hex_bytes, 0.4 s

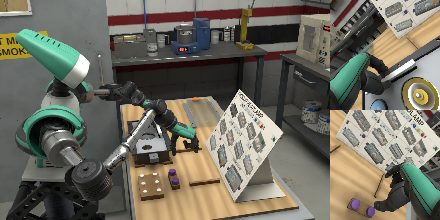R 57 628 1053, 1 100 1, 99 -1 16, 46, tips 15 5 125, 15 89 126, 6 44 75, -10 40 66, -21 39 60. L -58 672 1380, 10 99 2, -98 11 -17, 9, tips 15 -34 124, 23 -58 125, 7 -58 125, -10 -42 57, -22 -41 52. Base. Camera 773, -1 40 92, 100 3 0

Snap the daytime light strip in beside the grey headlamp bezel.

80080080080080080084180080080080080080080080080080080080080080080082381882A7E6821827FFF800800800800800800800800800800800800800800800800800800
